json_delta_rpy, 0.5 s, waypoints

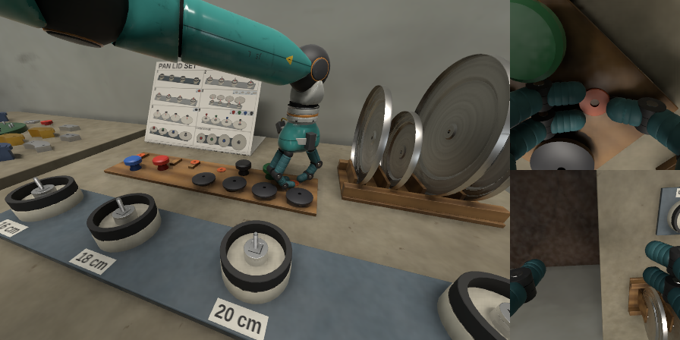R 307 -422 339, 0 1 -100, -1 100 1, 80, tips 0 -49 145, 12 48 147, -12 48 147. L 563 54 -1, 1 0 -100, 64 -77 1, 14, tips 0 17 129, 12 -15 130, -12 -14 130. Base. Head 18 29. Camera 193 28 234, 83 27 -48, 31 -95 0

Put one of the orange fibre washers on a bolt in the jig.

{"right": {"position": {"x": 0.9, "y": -0.7, "z": 0.7}, "rotation": {"roll": -0.3, "pitch": 0.1, "yaw": -0.5}, "grip": 0.64, "thumb": {"thumb_x": 0.0, "thumb_y": -0.1, "thumb_z": -0.1}, "index": {"index_x": 0.0, "index_y": 0.7, "index_z": 0.0}, "middle": {"middle_x": 0.0, "middle_y": 0.7, "middle_z": 0.0}}, "left": {"position": {"x": -9.5, "y": -3.1, "z": 60.0}, "rotation": {"roll": -0.1, "pitch": -0.1, "yaw": 0.5}, "grip": 0.00, "thumb": {"thumb_x": 0.0, "thumb_y": -2.1, "thumb_z": -1.5}, "index": {"index_x": 0.0, "index_y": 2.7, "index_z": -0.1}, "middle": {"middle_x": 0.0, "middle_y": 2.8, "middle_z": 0.0}}, "base": {"forward": 0.0, "left": 0.1, "turn_left": 0.0}, "head": {"pan": -0.2, "tilt": -0.1}}
